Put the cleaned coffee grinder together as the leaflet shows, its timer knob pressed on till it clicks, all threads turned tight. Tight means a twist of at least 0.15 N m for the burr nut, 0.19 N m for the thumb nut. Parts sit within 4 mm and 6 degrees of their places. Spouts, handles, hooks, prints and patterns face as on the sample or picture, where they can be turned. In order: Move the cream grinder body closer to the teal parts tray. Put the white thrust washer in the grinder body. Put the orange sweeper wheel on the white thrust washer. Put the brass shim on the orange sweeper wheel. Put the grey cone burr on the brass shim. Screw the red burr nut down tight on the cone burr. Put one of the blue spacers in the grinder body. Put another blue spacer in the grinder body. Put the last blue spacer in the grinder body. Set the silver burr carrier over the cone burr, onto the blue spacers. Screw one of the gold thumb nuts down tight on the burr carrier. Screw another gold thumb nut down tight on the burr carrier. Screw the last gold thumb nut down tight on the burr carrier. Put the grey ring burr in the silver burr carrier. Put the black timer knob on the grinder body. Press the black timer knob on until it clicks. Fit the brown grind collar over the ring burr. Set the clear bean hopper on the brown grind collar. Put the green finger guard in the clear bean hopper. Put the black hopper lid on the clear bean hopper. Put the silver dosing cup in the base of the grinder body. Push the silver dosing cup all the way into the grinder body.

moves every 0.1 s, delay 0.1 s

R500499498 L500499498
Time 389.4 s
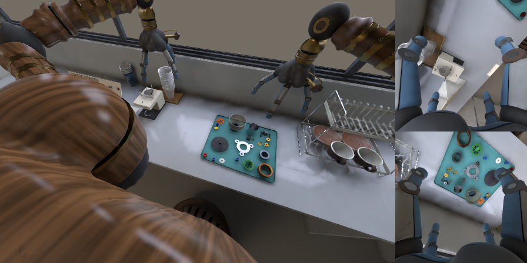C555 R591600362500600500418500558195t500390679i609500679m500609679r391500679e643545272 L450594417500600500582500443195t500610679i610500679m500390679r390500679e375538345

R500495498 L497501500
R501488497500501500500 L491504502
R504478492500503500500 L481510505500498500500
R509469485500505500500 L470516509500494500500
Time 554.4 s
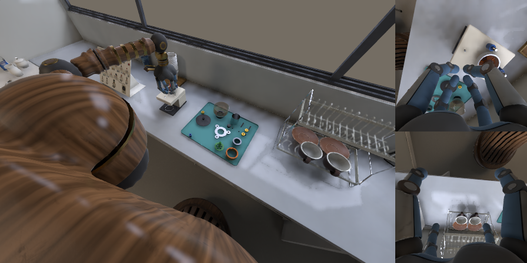C555 R644585230500600500470500595195t500390679i609500679m500609679r391500679e638543129 L455640425499600501433499574021t500520679i520500679m500480679r480500678e379566353

L527518454e497512496
L527515455
L526517454499501500500
L526516454
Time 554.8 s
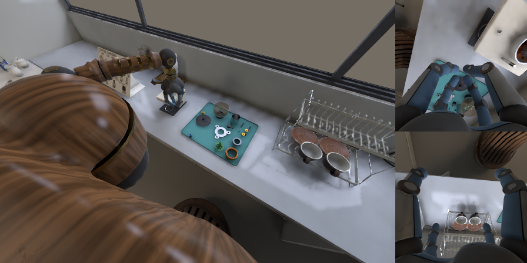C555 R644585230500600500470500595195t500390679i609500679m500609679r391500679e638543130 L467648405500600501434499575021t500520679i520500679m500480679r480500678e378571352

L526516455e504511503
L526517455499501499500
L526517455
L525519457500501500500
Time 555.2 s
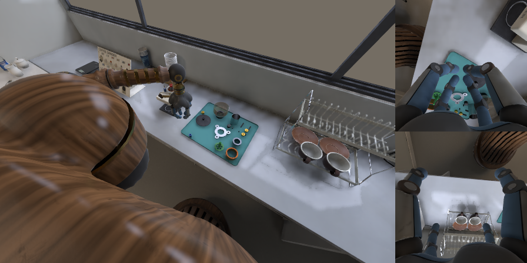C555 R644585230500600500470500595195t500390679i609500679m500609679r391500679e638543130 L479656385500600500434500576021t500520679i520500679m500480679r480500678e380577353

L523523460
L517527470
L510528481
L504521491
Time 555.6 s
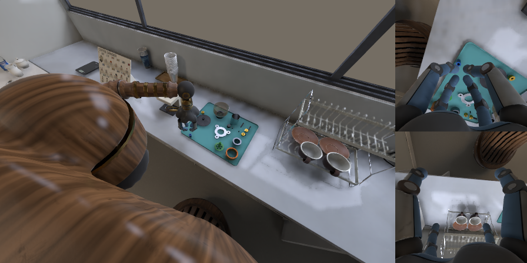C555 R644585230500600500470500595195t500390679i609500679m500609679r391500679e638543130 L487667372499600501435499576021t500520679i520500679m500480679r480500678e385587356

L500512497
L499505499
hold
hold
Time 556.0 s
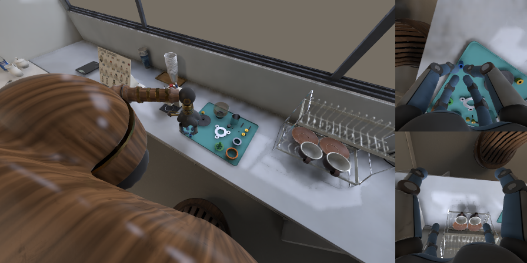C555 R644585230500600500470500595195t500390679i609500679m500609679r391500679e638543130 L487671371500600500435499576021t500520679i520500679m500480679r480500678e385589355

L499505500
L499511500
L499516499e502505500
L498519499
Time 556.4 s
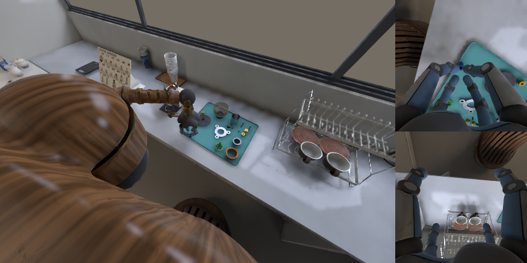C555 R644585230500600500470500595195t500390679i609500679m500609679r391500679e638543130 L487676371500600500435500576021t500520679i520500679m500480679r480500678e386591355

L499515499
L499510499
L499507500
L499507499
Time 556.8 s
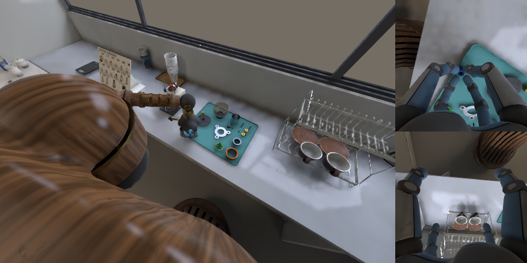C555 R644585230500600500470500595195t500390679i609500679m500609679r391500679e638543130 L487681371500600500435499576021t500520679i520500679m500480679r480500678e386593354

hold
hold
L500499500
Lt500495500i496500500m500505500r504500500
hold
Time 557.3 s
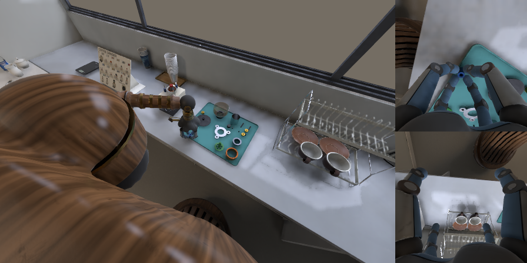C555 R644585230500600500470500595195t500390679i609500679m500609679r391500679e638543130 L487682371500600500435500576020t500520679i520500679m500480679r480500678e386594354

Lt500494500i495500500m500506500r504500500
Lt500499499i498500500m500501499r500499500
Lt500496497i495500497m500507496r505500497
Lt500492495i489500494m500513493r511500494
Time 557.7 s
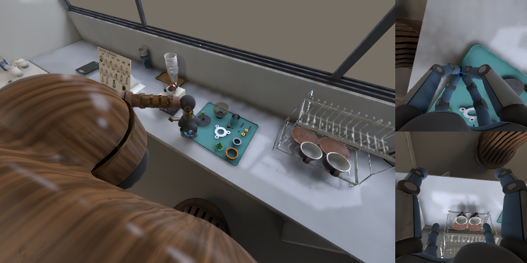C555 R644585230500600500470500595195t500390679i609500679m500609679r391500679e638543130 L487682371500600500435499576014t500516680i517500679m500483680r482500679e386594354

Lt500489494i486500492m500516491r515500492
hold
Li487500492
Lr513500493
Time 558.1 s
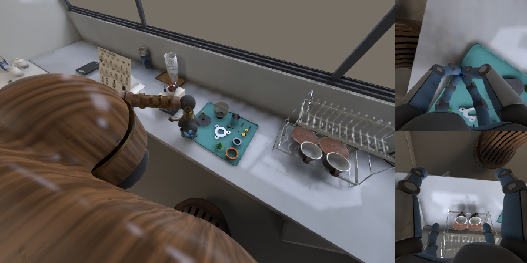C555 R644585230500600500470500595195t500390679i609500679m500609679r391500679e638543130 L487682371500600500435499576011t500515679i515500678m500484679r484500678e386594354

L499498499
L499495499
L499491500
L499488500
